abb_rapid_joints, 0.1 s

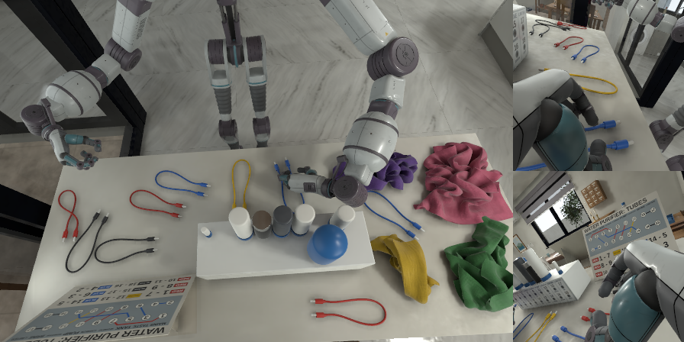R joints -2 32 34 98 106 -77 -7, 477 -471 184, 7 90 -43, 98 1 17, 12, tips 24 35 133, 26 81 135, 8 54 93. L joints 56 45 -65 77 119 -84 -46, 524 202 48, -69 -14 -71, -19 98 -1, 12, tips 24 -36 133, 26 -81 135, 9 -54 93. Torso joints 553. Base. Camera 953 87 970, -43 -2 -90, 5 100 -5
T_ROB_R: MoveAbsJ [-1.6,31.5,34.4,97.5,106.1,-77.2,-7.1], vmax, fine, tool0;
T_ROB_R: g_MoveTo 11.6;
T_ROB_R: Set_thumb [24.3,35.5,133.3];
T_ROB_R: Set_index [26.2,80.6,135.3];
T_ROB_R: Set_middle [8.4,54.3,93.3];
T_ROB_L: MoveAbsJ [55.7,44.6,-65.1,76.5,118.5,-84.3,-46.2], vmax, fine, tool0;
T_ROB_L: g_MoveTo 11.7;
T_ROB_L: Set_thumb [24.2,-35.6,133.3];
T_ROB_L: Set_index [26.2,-81.1,134.9];
T_ROB_L: Set_middle [8.6,-54.4,92.5];
Set_torso [553.1];
Set_base [0.0,0.0,0.0];

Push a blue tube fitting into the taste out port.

T_ROB_R: MoveAbsJ [-1.7,31.5,34.4,97.7,106.1,-77.1,-7.1], vmax, fine, tool0;
T_ROB_R: Set_thumb [24.0,34.6,133.5];
T_ROB_R: Set_index [26.3,80.9,134.8];
T_ROB_R: Set_middle [8.4,54.4,93.4];
T_ROB_L: MoveAbsJ [54.1,45.4,-64.3,77.7,119.4,-83.2,-47.3], vmax, fine, tool0;
T_ROB_L: g_MoveTo 11.4;
T_ROB_L: Set_thumb [24.5,-35.2,133.2];
T_ROB_L: Set_index [26.2,-80.9,134.8];
T_ROB_L: Set_middle [8.6,-54.4,92.7];
Set_base [0.0,0.1,0.0];
